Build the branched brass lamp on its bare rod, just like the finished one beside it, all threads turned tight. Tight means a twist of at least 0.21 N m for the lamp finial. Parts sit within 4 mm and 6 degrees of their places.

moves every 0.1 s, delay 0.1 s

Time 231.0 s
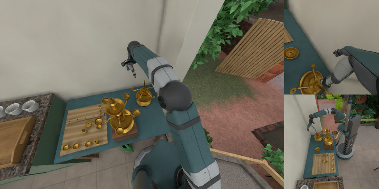C556 R479622383516597483452523585096t515504624i523619618m504622622e524560288 E540556

R495476491500496499500
R497486494500497499500
R498494497500499500500
hold
R500500500
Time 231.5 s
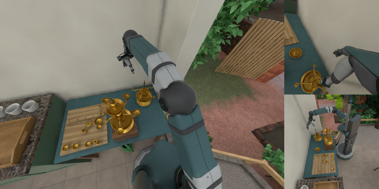C556 R478612379519597484447523582096t515504624i523619618m504622622e524557286 E540556

hold
R500500500 B500500499
B496500494
B489500485
B480500477
B473500472
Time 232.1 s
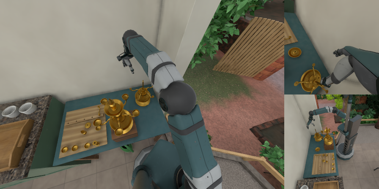C556 R478613379518597484448523582096t515504624i523619618m504622622e523558285 E540556

R500499499 B465501465
B459501456
B453501448
B448502441
R500500500 B444502433
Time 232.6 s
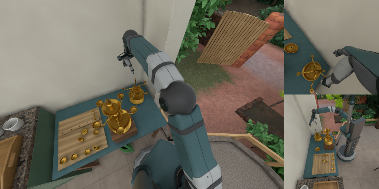C556 R478612379518597484448523582096t515504624i523619618m504622622e523558285 E540556

R501500500 B442502428
B441503425
B439503422
B439503422
B441503423
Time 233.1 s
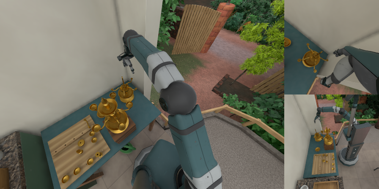C556 R478612380518597484448523582096t515504624i523619618m504622622e523558284 E540556

B444503425
B448503430
B452503437
B457502445
B464502454
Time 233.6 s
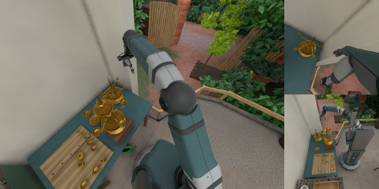C556 R478612380518597484448523582096t515504624i523619618m504622622e524558286 E540556

R500500501 B471501461
B478501471
R500500500 B486501482
R499500500 B494500492
R500500500 B496500504
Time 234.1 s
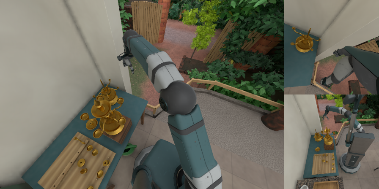C556 R478612380518597484448523582096t515504624i523619618m504622622e524558286 E540556

B491500518
B482500534
R496499497 B475499550
B469499563
R499500499500499500500 B466498571
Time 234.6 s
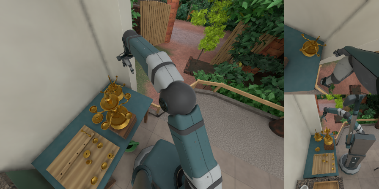C556 R477612379518597484448523582096t515504624i523619618m504622622e523558285 E540556

B464498575
B464498575
B466498570
B470498563
B476498552
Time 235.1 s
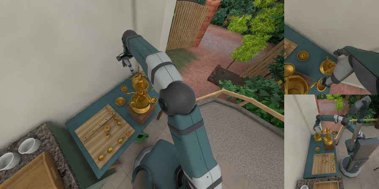C556 R477612379519597484447523581096t515504624i523619618m504622622e524558286 E540556

R502500501 B482499538
B490499521
R502500501
R503500502
R502500501
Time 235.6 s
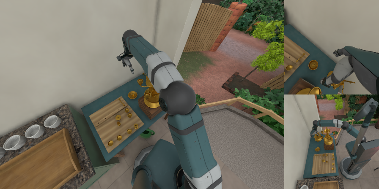C556 R477612379519597484447523582096t515504624i523619618m504622622e524558286 E540556

R499500499500500500500
hold
hold
hold
hold
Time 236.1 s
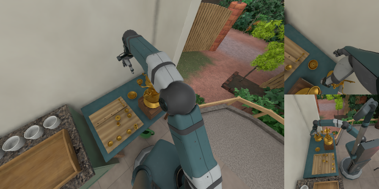C556 R477613379519597484447523582096t515504624i523619618m504622622e524558286 E540556

hold
R499504499 B500500500
R496510498500499500500
R492520496
R489530495500498500500
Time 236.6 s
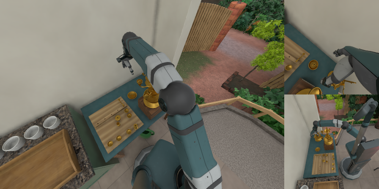C556 R476617379519597484446523581096t515504624i523619618m504622622e523558286 E540556

R485540493500497500500
R481548492500497500500
R479552491500497500500
R479554490500496500500
R479554490501496500500
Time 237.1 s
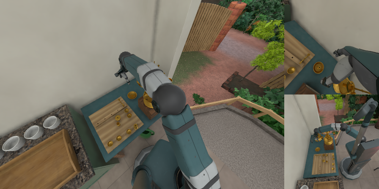C556 R467640375520597485442524578096t515504624i523619618m504622622e519561287 E540556

R479554490501496501500
R479554491500497500500
R479554491500497500500
R479554491500497500500
R480554491500497500500
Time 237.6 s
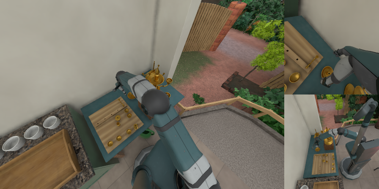C556 R456670370521597486437524574096t515504624i523619618m504622622e510573291 E540556

R481553491501497501500
R483551492501497501500
R488544494
R493536497500499500500
R497524499
